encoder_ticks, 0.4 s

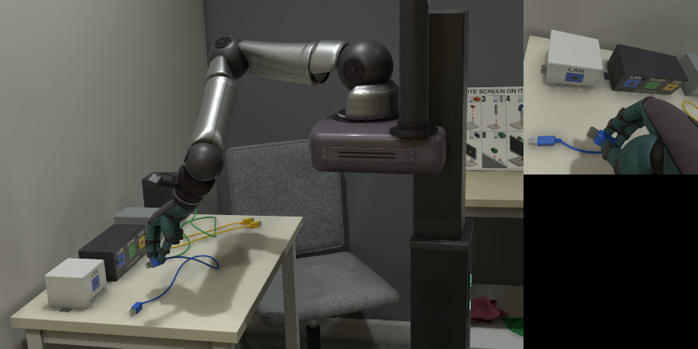R joints 14 87 58 112 48 -74 -38, 453 224 89, -2 22 -98, 90 -41 -11, 3, tips 20 53 119, 22 74 127, 3 68 126, -9 33 68, -20 33 62. Torso joints 846. Base. Camera -227 1430 615, 34 -91 -25, -94 -33 -5
2212,3041,2712,3327,2589,1211,1617,3,20,53,119,22,74,127,3,68,126,-9,33,68,-20,33,62,846,0,0,2048

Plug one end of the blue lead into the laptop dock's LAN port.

2382,3075,2800,3255,2835,1306,1558,0,20,76,104,21,61,125,4,51,119,-10,33,67,-19,34,62,843,0,0,2048
